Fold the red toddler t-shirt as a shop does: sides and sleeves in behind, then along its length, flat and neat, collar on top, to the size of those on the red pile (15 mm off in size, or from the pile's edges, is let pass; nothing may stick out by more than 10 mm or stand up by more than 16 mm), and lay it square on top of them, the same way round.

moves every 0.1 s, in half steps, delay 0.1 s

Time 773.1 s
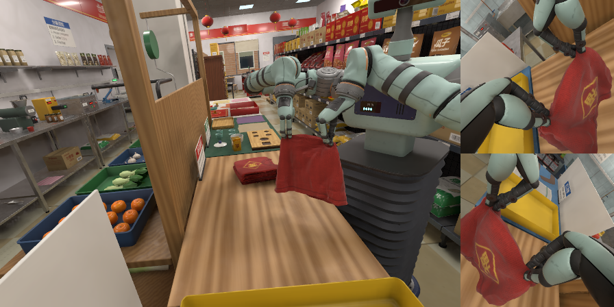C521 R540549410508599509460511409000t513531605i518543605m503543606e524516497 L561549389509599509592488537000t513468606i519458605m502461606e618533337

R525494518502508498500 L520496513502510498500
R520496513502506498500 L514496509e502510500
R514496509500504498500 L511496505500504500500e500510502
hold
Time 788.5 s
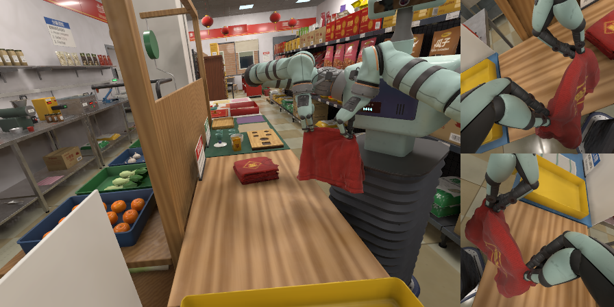C521 R561551424530591528459538417000t513531605i518543605m503543606e525508498 L581551402530591527589463526000t513468606i519458605m502461606e620530335

R502498500
B500498495
B499493484
B497486470
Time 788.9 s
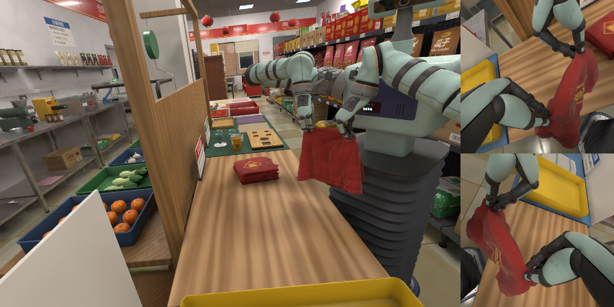C521 R560551426530591527457539418000t513531605i518543605m503543606e525508502 L579551404530591527590463524000t513468606i519458605m502461606e617530336

B496481457
B495476446
B494472437
B493469431
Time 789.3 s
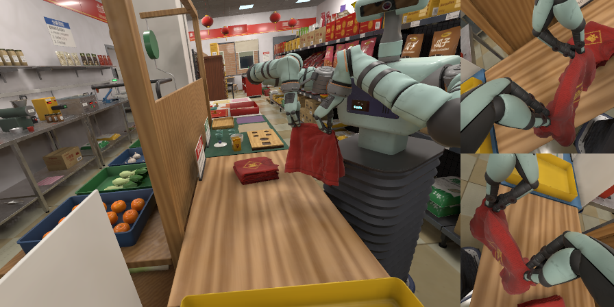C521 R553551450534591522445538426000t513531605i518543605m503543606e532508530 L569551425534591522592463510000t513468606i519458605m502461606e596530352

B492469428
B492468426
B493469428
B493470433
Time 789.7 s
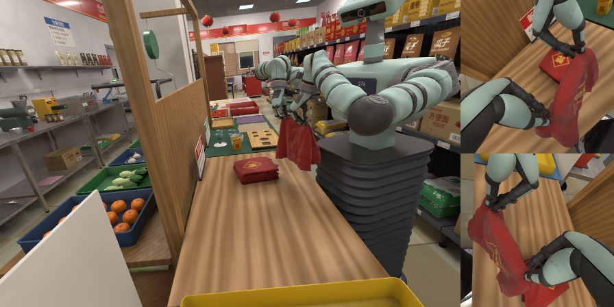C521 R551551483538591514430538440000t513531605i518543605m503543606e547508566 L561551455538591513592463489000t513468606i519458605m502461606e571530378

B494474440
B495478449
B497483460
B498488473
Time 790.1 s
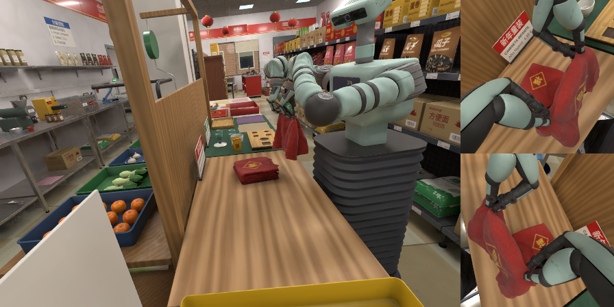C521 R554551508540591507421538451000t513531605i518543605m503543606e563508589 L559551478540591507589463475000t513468606i519458605m502461606e557530399

B499494487
Ri498484493
hold
hold
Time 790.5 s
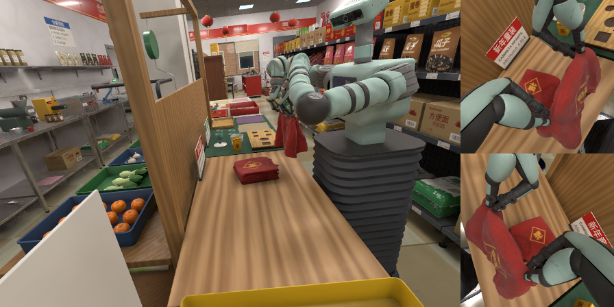C521 R555551510540591507420538453000t512530605i517542605m503542605e566508592 L559551481540591506589463473000t513468606i519458605m502461606e555530403

hold
hold
hold
hold
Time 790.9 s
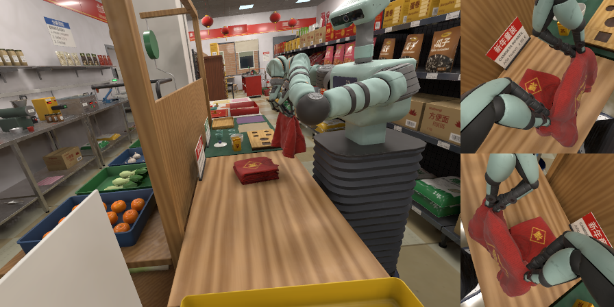C521 R555551510540591507420538453000t512530605i517542605m503542605e566508592 L559551481540591506589463473000t513468606i519458605m502461606e555530403

hold
hold
hold
hold
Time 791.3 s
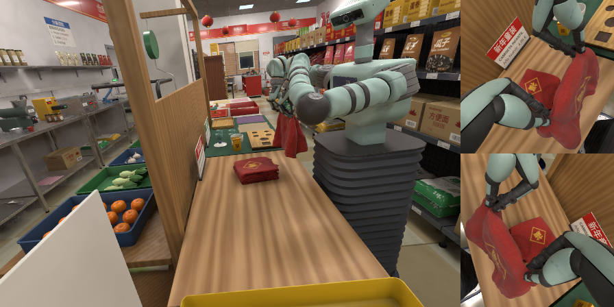C521 R555551510540591507420538453000t512530605i517542605m503542605e566508592 L559551481540591506589463473000t513468606i519458605m502461606e555530403

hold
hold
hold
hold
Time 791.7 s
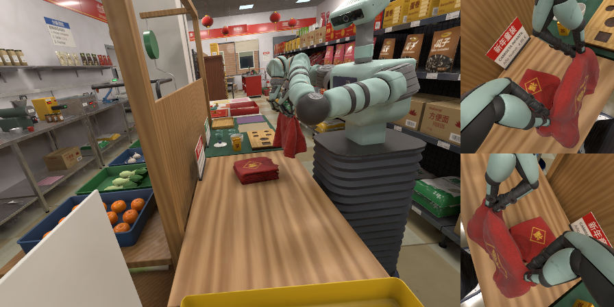C521 R555551510540591507420538453000t512530605i517542605m503542605e566508592 L559551481540591506589463473000t513468606i519458605m502461606e555530403

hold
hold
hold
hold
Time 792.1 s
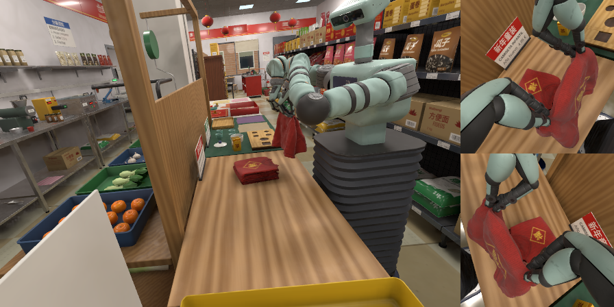C521 R555551510540591507420538453000t512530605i517542605m503542605e566508592 L559551481540591506589463473000t513468606i519458605m502461606e555530403

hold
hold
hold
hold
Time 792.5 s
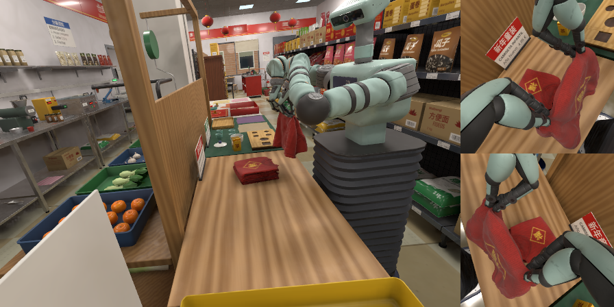C521 R555551510540591507420538453000t512530605i517542605m503542605e566508592 L559551481540591506589463473000t513468606i519458605m502461606e555530403

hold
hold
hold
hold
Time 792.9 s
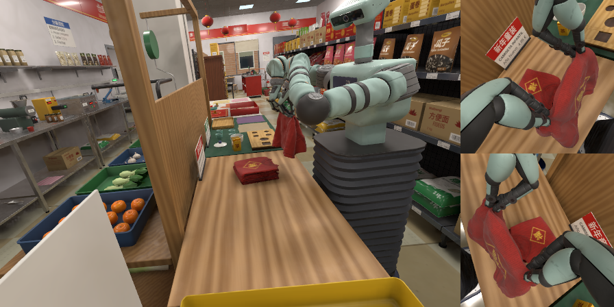C521 R555551510540591507420538453000t512530605i517542605m503542605e566508592 L559551481540591506589463473000t513468606i519458605m502461606e555530403

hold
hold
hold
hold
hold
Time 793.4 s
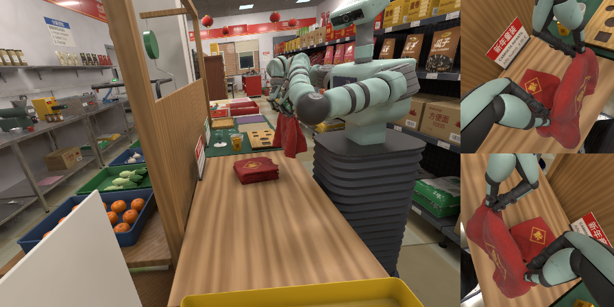C521 R555551510540591507420538453000t512530605i517542605m503542605e566508592 L559551481540591506589463473000t513468606i519458605m502461606e555530403

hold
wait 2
R502504498 L502504498
R501512496 L501512496
R499518496500498498500 L499518496500500498500
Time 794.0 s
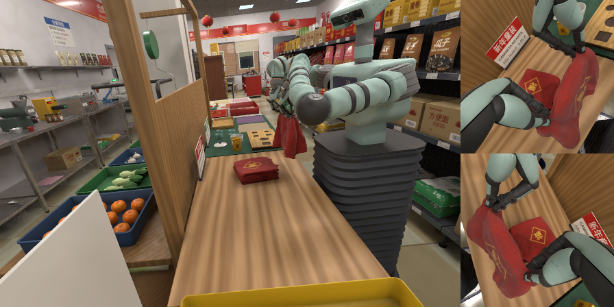C521 R555553510540591507420538453000t512530605i517542605m503542605e565509592 L559553481540591506589463473000t513468606i519458605m502461606e555532403

R495522495 L497524495
R493526494498500498500 L495526495500498498500
R489526495 L491526494
R484524496 L485524494e511540498
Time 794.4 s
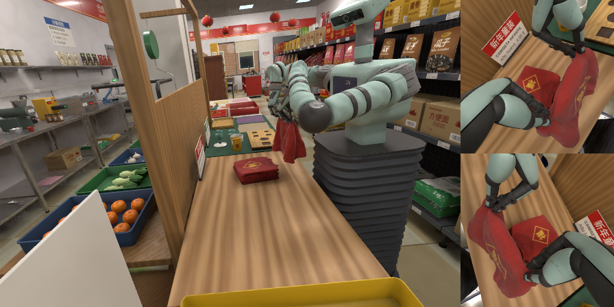C521 R552559509542591506421540452000t512530605i517542605m503542605e564514591 L557559480542591507588461474000t513468606i519458605m502461606e557538401

R479522495 L479522493
R475520494 L475520492
R473520494 L473520494
R475518494 L473518494
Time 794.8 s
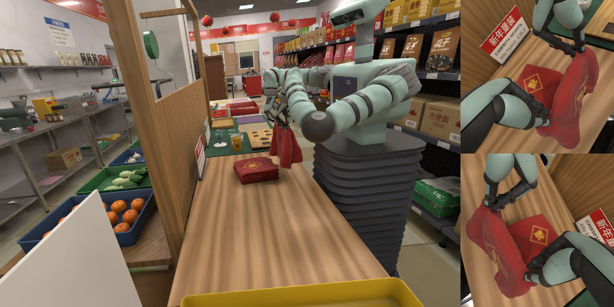C521 R547564508542590506422540452000t512530605i517542605m503542605e562518589 L552564479542591507588461474000t513468606i519458605m502461606e559545401

R474516496 L473518494500500500500
R472516496500500500500 L473516494e509532506
R473516494 L473516494500500498500
R473516494500500498500 L473516494
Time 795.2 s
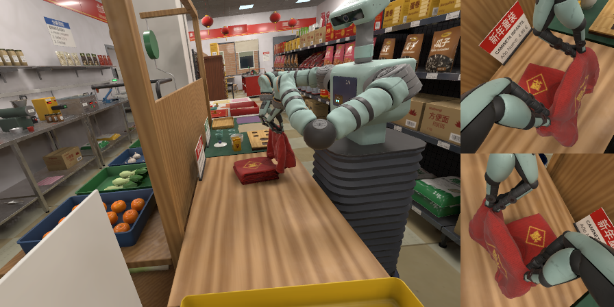C521 R540568507542590506422540452000t512530605i517542605m503542605e560522587 L545568478543590507588460474000t513468606i519458605m502461606e561551402

R473516494 L473516494
R472516496 L473518494500500500500
R472516496502500500500 L475516494
R473516494 L475516494500500500500e509524512
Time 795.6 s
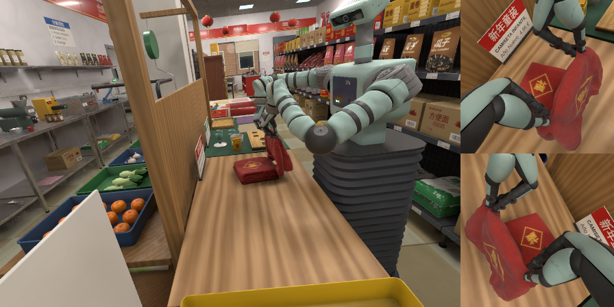C521 R534572506544590507422542453000t512530605i517542605m503542605e558525584 L538572477544590507588460474000t513468606i519458605m502461606e562555403

R473516494500500500500 L473516494500500498500
R474516496 L473516494
R474518496500500498500 L474518496
R473516494 L475518494500500500500
